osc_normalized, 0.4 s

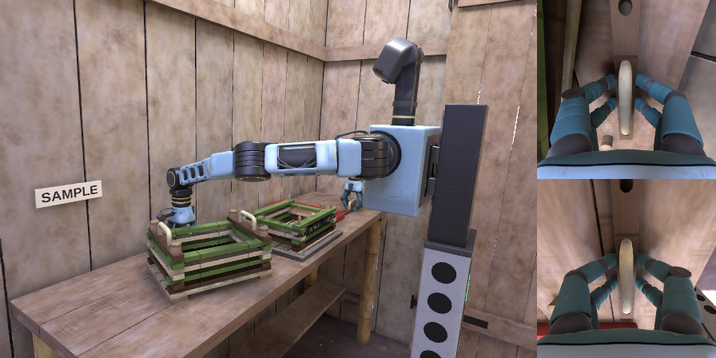R 353 -507 15, 0 0 -100, -100 1 0, 20, tips 19 -18 130, 19 18 131, -19 18 131, -19 -18 131. L 613 321 16, 0 0 -100, 100 -1 0, 20, tips 19 17 131, 19 -19 131, -19 -19 131, -19 17 131. Base. Camera -173 1026 437, 54 -82 -19, -83 -56 4

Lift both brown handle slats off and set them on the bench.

[0.002, 0.003, -0.007, 0.000, 0.000, 0.000, 0.59, 0.000, -0.102, 0.034, 0.000, 0.157, 0.061, 0.000, 0.163, 0.067, 0.000, -0.154, 0.061, 0.000, -0.002, -0.011, 0.000, 0.000, 0.000, 0.60, 0.000, 0.120, 0.042, 0.000, -0.166, 0.066, 0.000, -0.177, 0.073, 0.000, 0.159, 0.067, 0.000, 0.000, 0.000]
